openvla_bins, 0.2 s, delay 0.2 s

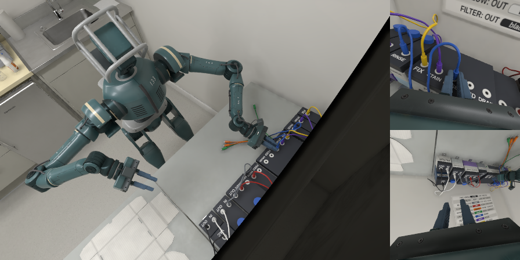R -157 196 777, 88 41 23, 26 -84 48, 25. L 371 79 985, 85 52 -3, -49 77 -40, 11. Base. Camera 1039, -19 -53 -82

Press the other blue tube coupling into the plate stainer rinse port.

128 128 128 128 128 128 59 128 120 113 124 137 124 1 128 128 128
